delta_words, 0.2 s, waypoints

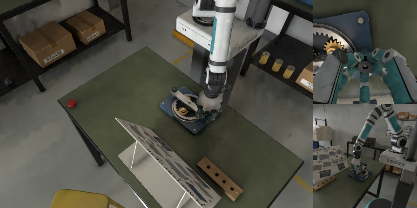R 196 901 598, 0 100 0, -36 0 -93, 21, tips 0 -17 146, 18 -5 145, 12 15 146, -11 15 146, -17 -5 145. Base. Camera 1839, -3 81 59, 100 3 0

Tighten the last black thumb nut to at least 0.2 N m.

R up 1 near 1 cw 26 close 1t500529479i462510468m475468466r524469468l536512468 B500500500
